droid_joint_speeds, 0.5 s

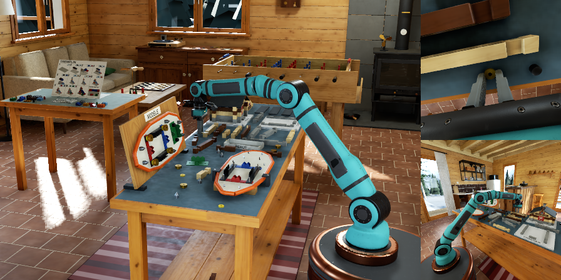R joints 47 37 62 0 81 -25, 713 -690 13, 0 0 -100, 37 93 0, 19. Base. Camera 965 1904 735, -11 -95 -28, -99 12 0

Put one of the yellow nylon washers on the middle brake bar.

[-0.01, -0.04, -0.12, 0.00, 0.17, 0.06, 0.89, 0.000, 0.000, 0.000]
